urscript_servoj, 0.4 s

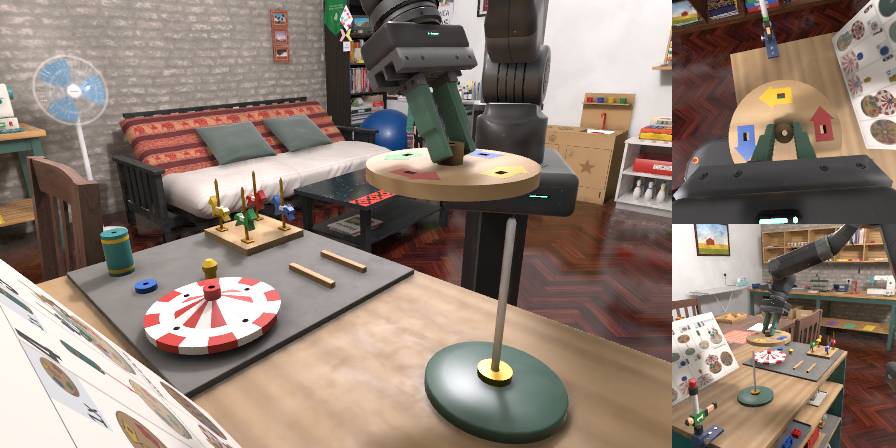R joints 13 40 71 31 61 99, 642 -94 245, 28 39 -88, 82 -58 0, 26. Torso joints 491. Base. Camera 1096 -72 325, -89 -29 -34, -30 95 -3
servoj([0.2333, 0.7052, 1.2395, 0.5341, 1.0576, 1.7203])
rq_move(196)
set_torso([0.491])
set_base([0.000, 0.000, 0.0000])

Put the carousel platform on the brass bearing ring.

servoj([0.1535, 0.7548, 1.1774, 0.5325, 1.0263, 1.7911])
rq_move(215)
set_base([0.000, 0.000, 0.0001])
